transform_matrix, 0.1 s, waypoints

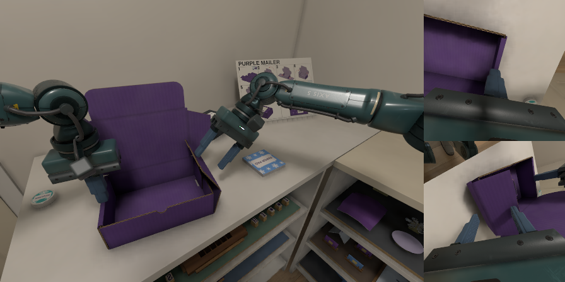R 477 -128 115, -7 64 -76, 5 77 64, 67. L 448 125 87, 1 0 -100, -10 100 0, 0. Base. Camera 113 -25 394, 82 -23 -52, -27 -96 0
right matrix: -0.996 0.046 -0.072 0.477 -0.011 0.766 0.643 -0.128 0.085 0.642 -0.762 0.115; gripper: 0.067
left matrix: -0.995 -0.097 0.008 0.448 -0.097 0.995 -0.003 0.125 -0.007 -0.003 -1.000 0.087; gripper: 0.000
base: 0.000 0.000 0.000

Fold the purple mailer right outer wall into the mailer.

right matrix: -0.997 -0.040 -0.069 0.477 -0.073 0.797 0.599 -0.101 0.031 0.602 -0.798 0.096; gripper: 0.066
left matrix: -0.995 -0.097 -0.003 0.449 -0.097 0.995 0.010 0.126 0.002 0.011 -1.000 0.068
